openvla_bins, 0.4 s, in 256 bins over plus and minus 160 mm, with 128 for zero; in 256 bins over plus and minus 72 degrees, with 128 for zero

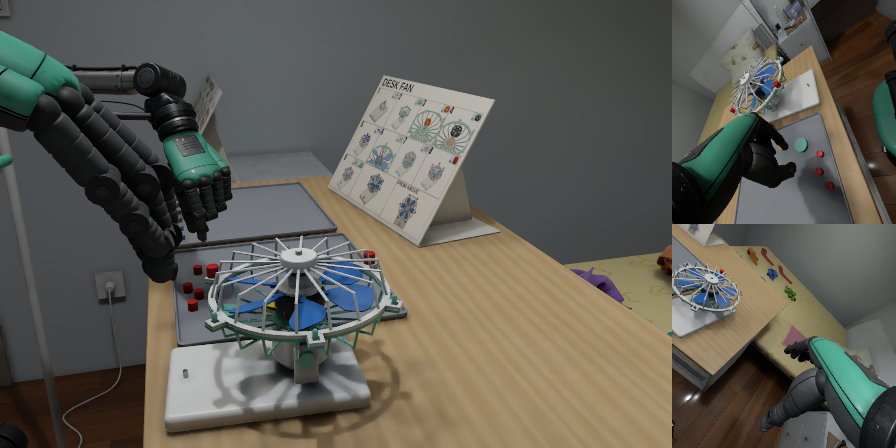R -150 19 298, 1 94 34, 92 -14 37, 96, tips 15 -12 123, 21 106 124, 4 106 125, -13 107 122, -28 104 102. L -203 6 904, 6 92 39, -55 -29 78, 11, tips 15 -28 125, 15 -65 126, 7 -43 74, -10 -40 66, -21 -39 59. Base. Camera 442, -1 -94 -34

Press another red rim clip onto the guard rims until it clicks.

128 128 128 128 128 128 255 128 128 128 128 128 128 128 128 128 128 128 128 128 128 128 109 127 196 123 95 119 29 128 128 128 128 128 128 128 128 128 128 128 128 128 128 128 128 128 128
